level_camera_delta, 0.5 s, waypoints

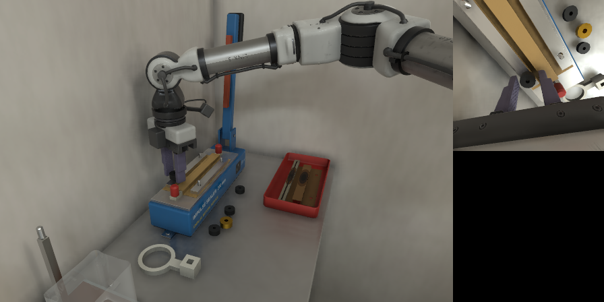R -115 331 581, 0 100 0, 70 0 -72, 34. Base. Camera 428, 0 43 90, 100 0 0

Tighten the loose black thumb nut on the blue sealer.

R500501500501379500480 B500500500
